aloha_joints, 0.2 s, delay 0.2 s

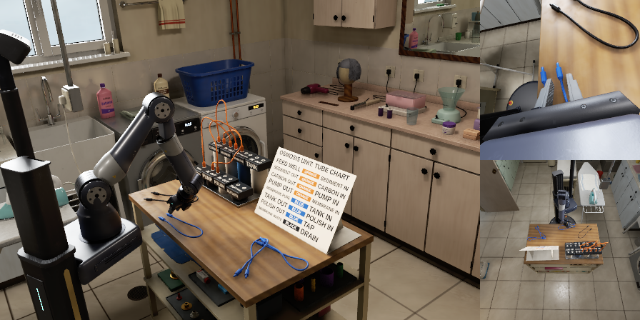R joints 32 52 106 54 53 26, 405 -46 46, 16 66 -74, 97 -23 0, 28. Torso joints 531. Base. Camera -859 -1200 935, 78 50 -37, 51 -86 -6
[0.557, 0.911, 1.854, 0.937, 0.921, 0.446, 0.25, 0.531, 0.000, 0.000, 0.000]

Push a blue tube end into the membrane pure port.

[0.500, 0.980, 1.866, 1.049, 0.870, 0.371, 0.25, 0.531, 0.000, 0.000, 0.000]
